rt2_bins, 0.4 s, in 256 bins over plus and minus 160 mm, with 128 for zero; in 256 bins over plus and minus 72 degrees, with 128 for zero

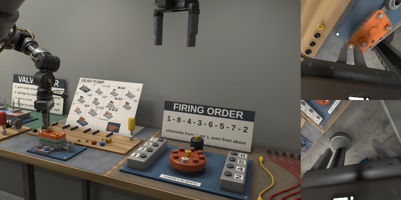R 499 -389 487, 0 0 -100, 0 -100 0, 110. L 381 309 96, 0 0 -100, -55 -84 0, 17. Camera 36 -891 484, 60 77 -22, 79 -61 3

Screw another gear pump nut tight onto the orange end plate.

0 128 128 128 128 128 128 0 128 128 122 128 128 141 213
